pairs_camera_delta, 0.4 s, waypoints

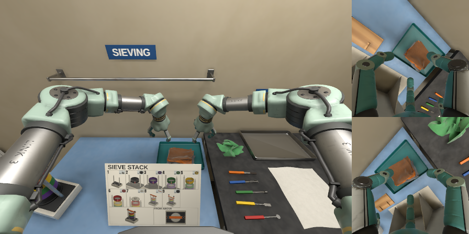R 134 97 697, 0 61 80, 32 75 -57, 80, tips 0 -49 146, 41 24 147, -41 24 146. L -75 91 703, 0 60 80, 35 -75 56, 79, tips 0 48 147, 41 -24 147, -41 -24 147. Base. Head 0 36. Camera 1557, 0 -81 -59

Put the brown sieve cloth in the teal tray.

R: position x=+11 y=-32 z=-37 rotation rx=+1.3 ry=-0.8 rz=-0.7 grip=+14 thumb thumb_x=+0 thumb_y=-7 thumb_z=+0 index index_x=+6 index_y=+4 index_z=+0 middle middle_x=-6 middle_y=+3 middle_z=+0 | L: position x=-16 y=-31 z=-38 rotation rx=+1.6 ry=+0.0 rz=+0.0 grip=+15 thumb thumb_x=+0 thumb_y=+7 thumb_z=+0 index index_x=+7 index_y=-4 index_z=+0 middle middle_x=-7 middle_y=-3 middle_z=+0 | base forward=-1 left=+0 turn_left=+0.0 | head pan=+0.0 tilt=-0.1
